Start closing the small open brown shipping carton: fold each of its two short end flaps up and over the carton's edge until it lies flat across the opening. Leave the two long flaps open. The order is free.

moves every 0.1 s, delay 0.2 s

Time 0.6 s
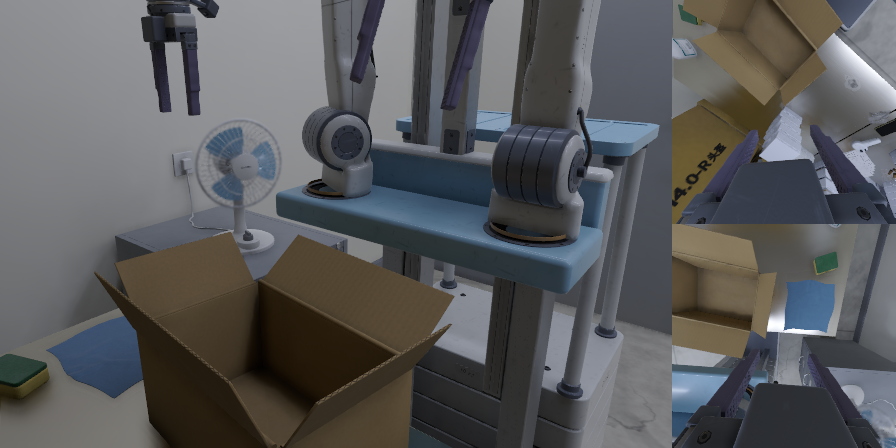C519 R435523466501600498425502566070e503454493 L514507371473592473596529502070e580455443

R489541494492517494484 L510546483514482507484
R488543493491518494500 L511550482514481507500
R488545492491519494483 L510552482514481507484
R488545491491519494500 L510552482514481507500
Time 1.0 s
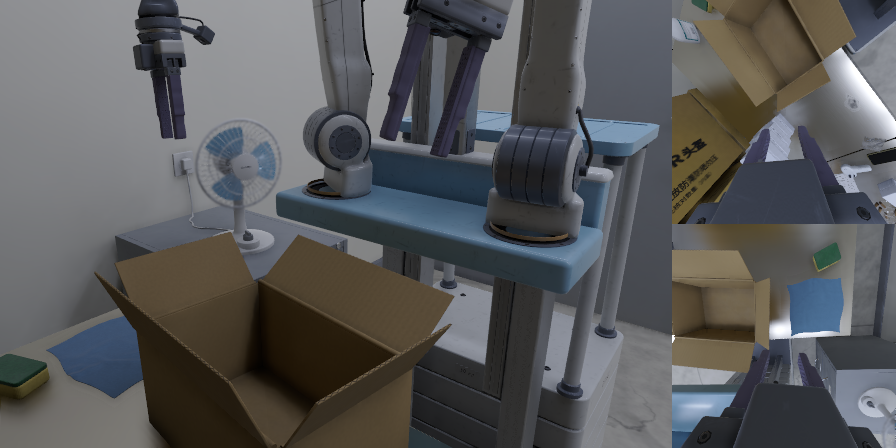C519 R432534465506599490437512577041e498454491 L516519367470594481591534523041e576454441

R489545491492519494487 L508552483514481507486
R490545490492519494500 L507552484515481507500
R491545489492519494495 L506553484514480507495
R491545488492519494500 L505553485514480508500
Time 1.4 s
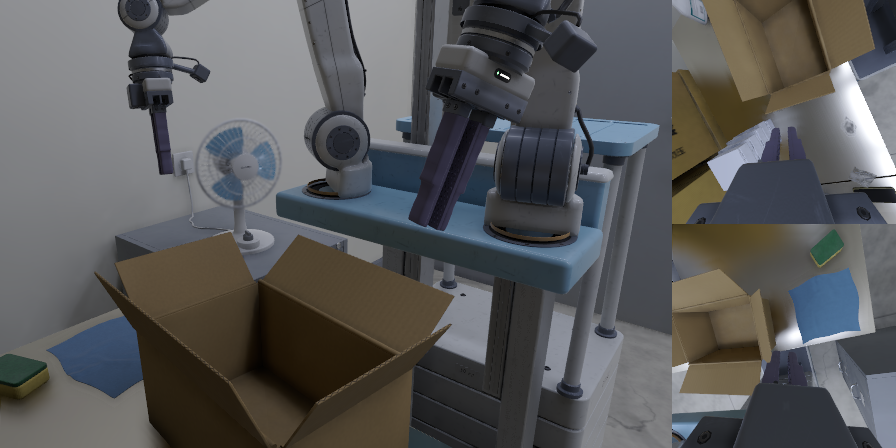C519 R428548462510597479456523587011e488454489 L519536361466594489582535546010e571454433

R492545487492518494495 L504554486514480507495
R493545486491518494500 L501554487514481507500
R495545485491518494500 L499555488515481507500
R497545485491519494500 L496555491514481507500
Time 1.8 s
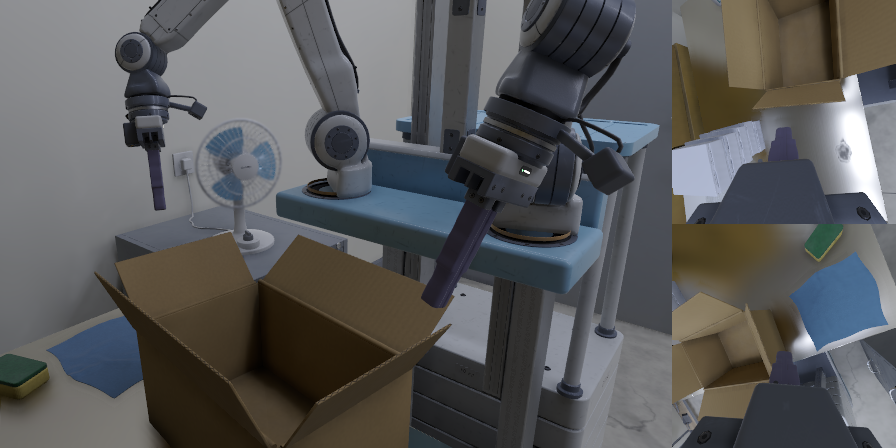C519 R426562458511594468476533591000e477457488 L520553356461592496567531568000e566455419

R498544483492519494500 L493555493514481507500
R500541482492518494500 L491551496513481507500
R501536482493517495500 L488545498513482507500
R503529484494514496500 L488536501511485506500
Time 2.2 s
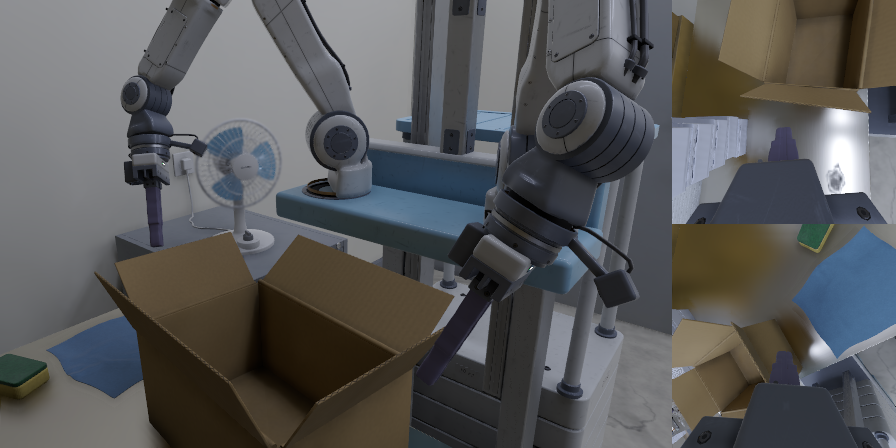C519 R424577453510590457497543590000e465461487 L519571353454589502549523584000e562460403

R503522488495511497500 L489528503509488504500
R503514492497507498500 L491518503505493503500
R502508496498504499500
R501503498 L498504501501498501500
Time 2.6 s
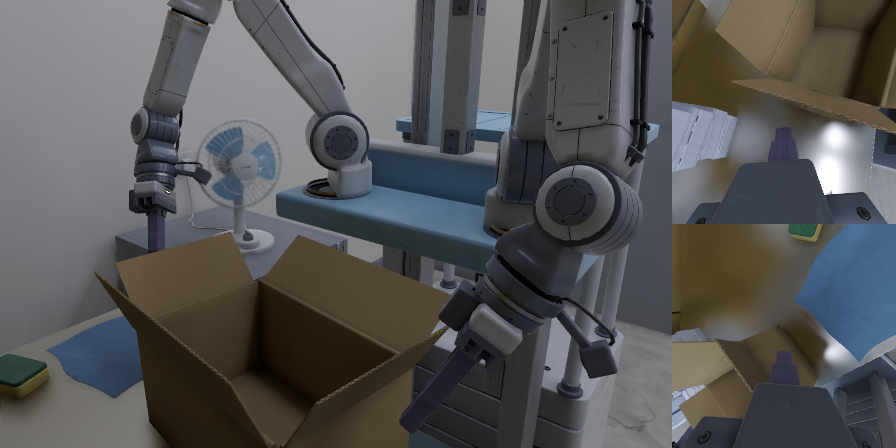C519 R425586448507586450513549586000e456466485 L515582354448585505533515593000e559466390

hold
L500500500
hold
hold
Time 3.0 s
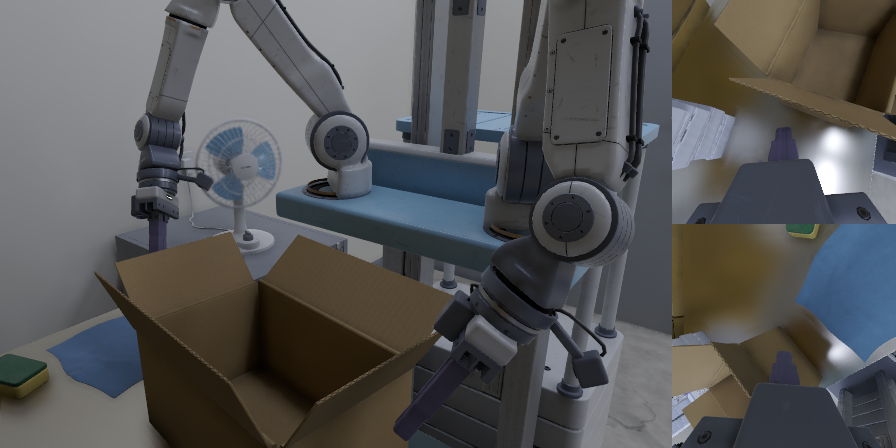C519 R425587447506586449515550585000e454467485 L514584354447585505530514594000e558468388

R505497495 L495498506500501500500
R511493489 L490496512
R517487483500499500500 L484492519500502500500
R520481480500498500500 L480487522500503500500
R522475478500497500500 L478481524500504500500
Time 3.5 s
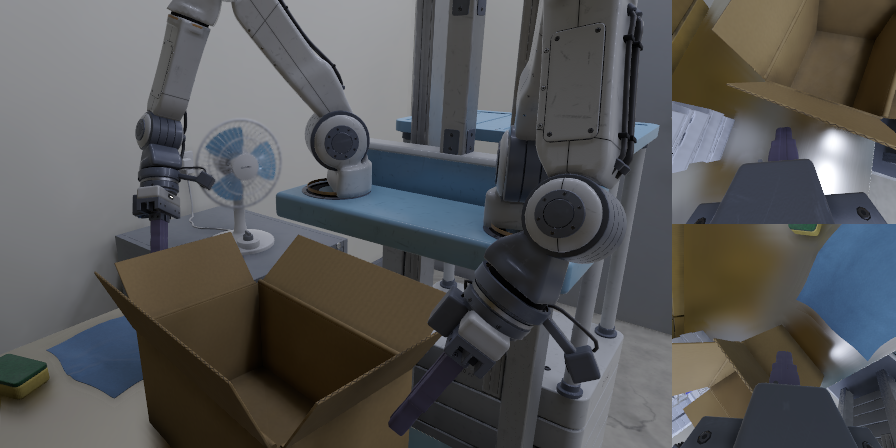C519 R427586445506586449515550585000e455467484 L512583356447585505531514594000e558467389

R523471476500496500500 L477476525500504500500
R526471474500495499500 L475476527500504500500
R528475471500495499500 L473479529500504500500
R530484469500495499500 L471488531500504500500
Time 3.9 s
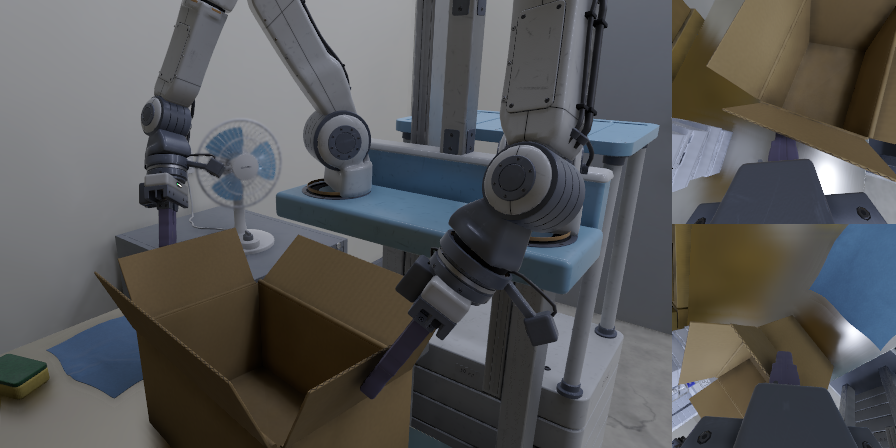C519 R434579438508586449512550586000e464462482 L506577363447585507535514593000e556464396

R532493467500495500500 L470496531500504500500
R532504467500496500500 L470507531500504500500
R532512467499496500500 L471515531500504500500
R529521470499496500500 L474523528500504500500
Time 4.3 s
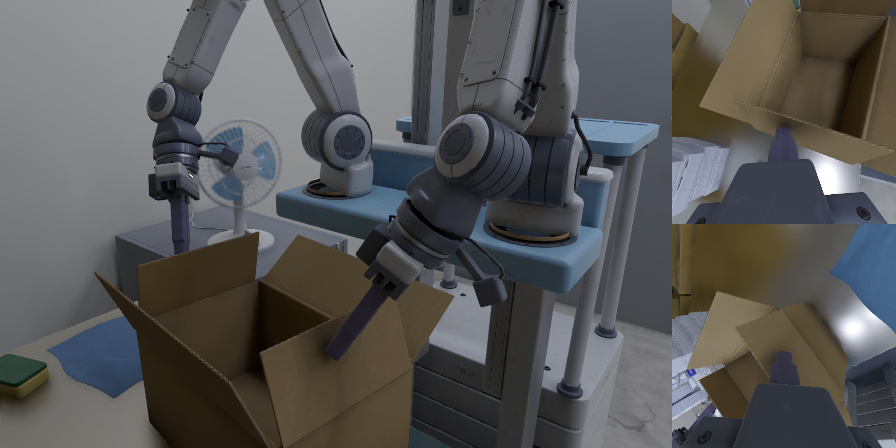C519 R443574428511586450508549587000e473459479 L497574373448585509539514591000e554461404

R526528474499496500500 L478528525
R520531480 L483531519501502501500
R515531485500498500500 L487530514500502501500
R509526491 L492525508
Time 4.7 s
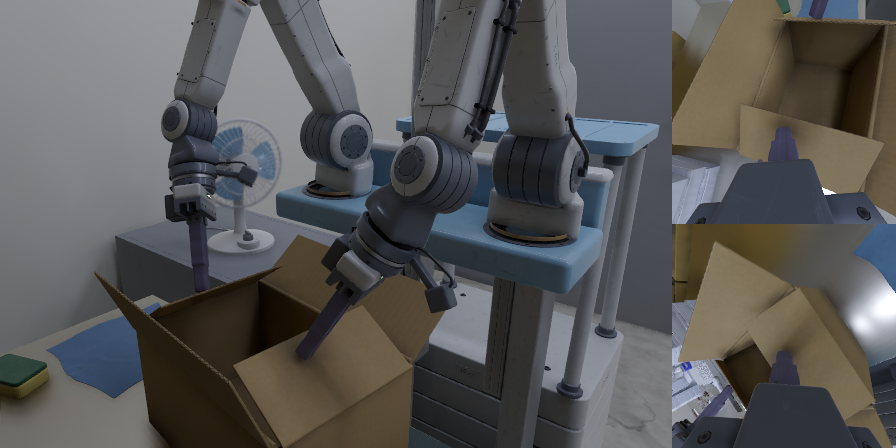C519 R452580418513586450504550587000e473460472 L489581382449585511542514590000e547463404

R506521495500499500500 L495519505500501500500
R503513498 L498512503
hold
hold
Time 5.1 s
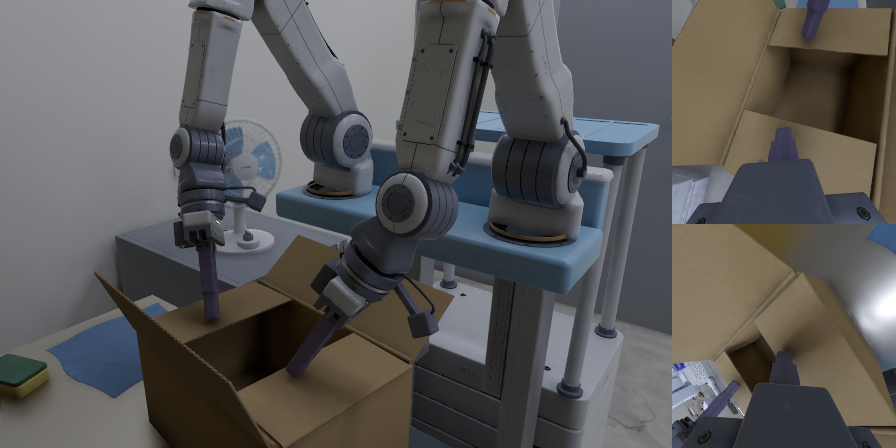C519 R455588415514586450503550587000e467465465 L486589385448585512543514589000e540467399

hold
hold
R501492500 L500492501
R500480501501500499529 L501481500500500499529
R500465504 L504465500
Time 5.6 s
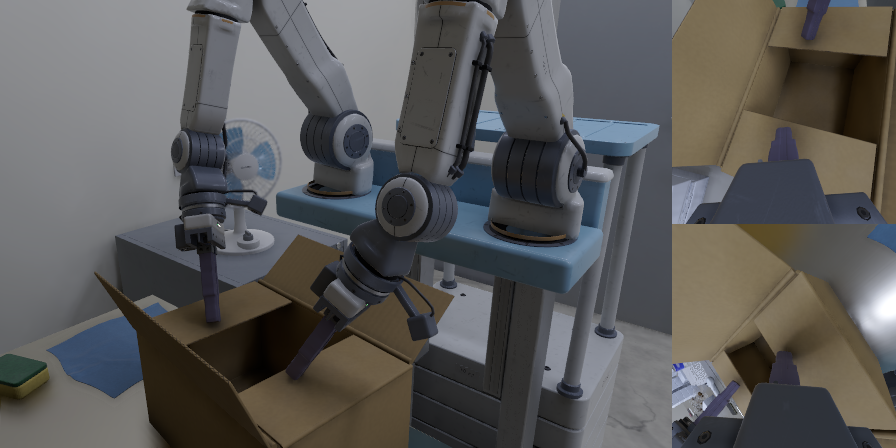C519 R455589415513586450502550587000e467466464 L486589385448585512543514589000e539468399

R498453508501500500540 L508453498500500499540
R496449514501500500539 L514449497500500499539
R494449519501500501528 L520449495500500498531
R492451525502500501500 L526451494
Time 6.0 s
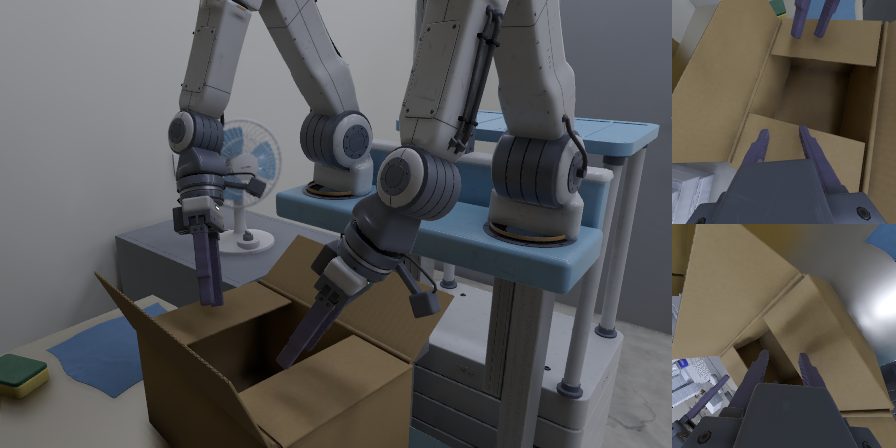C519 R455580416514586451503550587052e473461470 L487581385449585512543514589049e545463405

R491455529 L530455493500500498500
R492462529502500500500 L530463494500500498500
R493472526 L526472495
R495483517 L517483497
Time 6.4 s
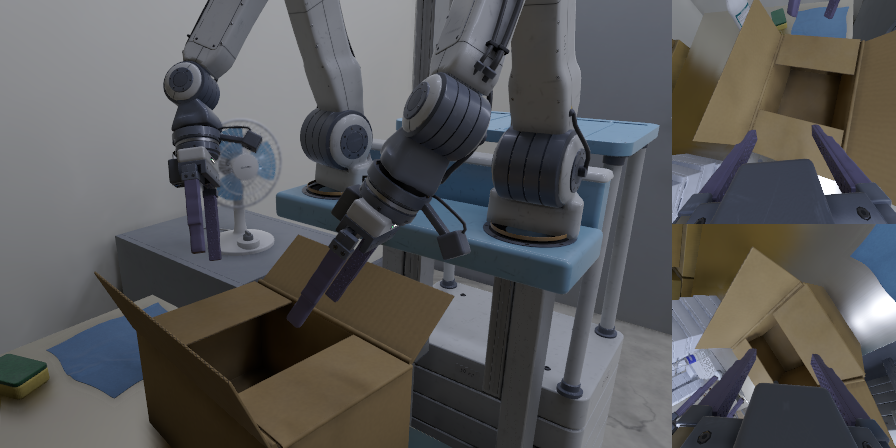C519 R453564423513587452502549587080e486455482 L494565383450586512544513589080e557457415

R498491509 L509491498
hold
R500499501
hold
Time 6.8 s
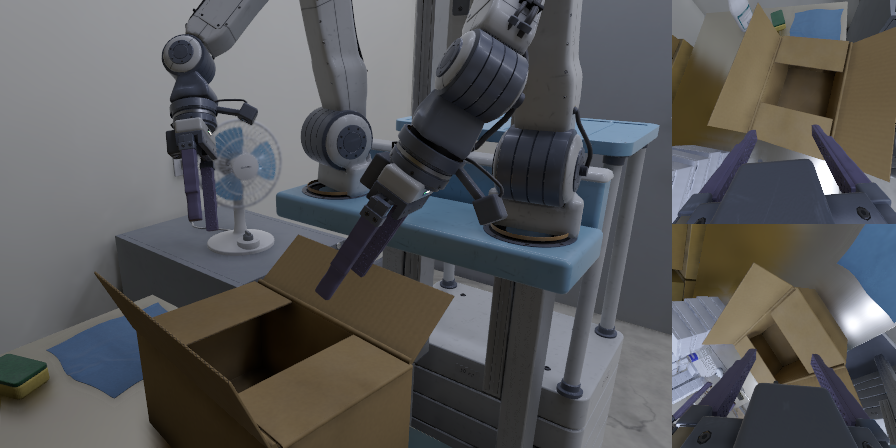C519 R451557429513587452502548588080e491454487 L500557382451586512544513589080e563455421

hold
hold
hold
hold
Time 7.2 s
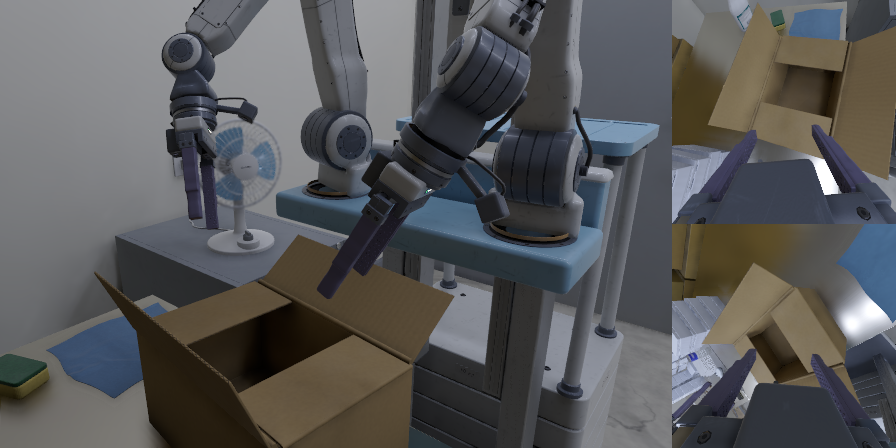C519 R451557430513587453502548588080e492454488 L500557382451586512544513589080e563455421

hold
hold
hold
hold
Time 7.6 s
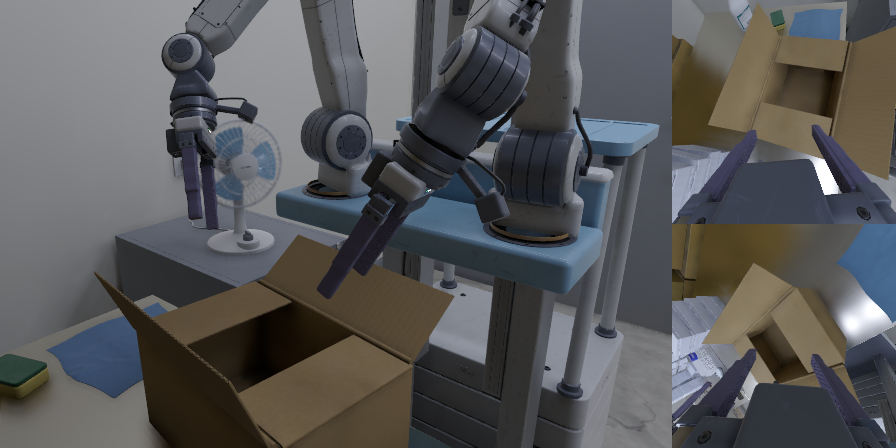C519 R451557430513587453502548588080e492454488 L500557382451586512544513589080e563455421

done
